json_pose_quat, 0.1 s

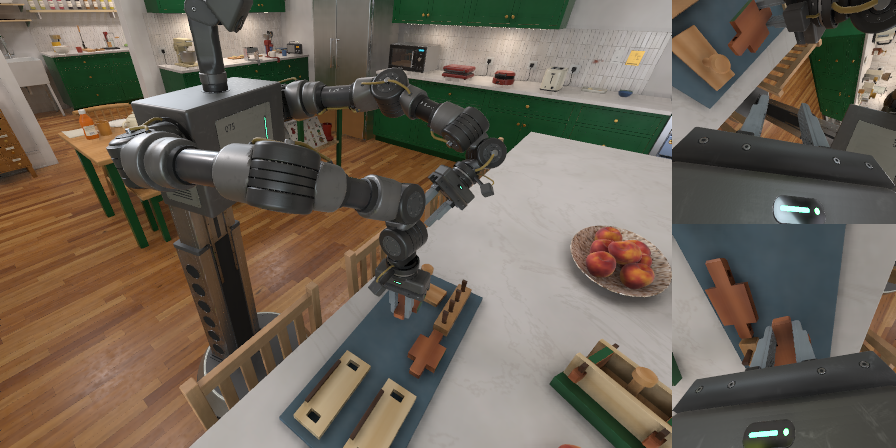R 624 -130 80, 9 3 -100, -99 14 -9, 24. L 612 51 234, -49 -56 -67, -64 -28 71, 42. Base. Camera 698 -657 667, -35 75 -56, 91 43 1
{"right": {"position": [0.624, -0.130, 0.080], "rotation": [0.046, -0.657, 0.752, -0.019], "gripper": 0.024}, "left": {"position": [0.612, 0.051, 0.234], "rotation": [0.398, 0.797, -0.447, -0.084], "gripper": 0.042}, "base": [0.000, 0.000, 0.000]}

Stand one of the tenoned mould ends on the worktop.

{"right": {"position": [0.616, -0.116, 0.135], "rotation": [0.124, -0.702, 0.699, -0.052], "gripper": 0.000}, "left": {"position": [0.613, 0.051, 0.235]}}
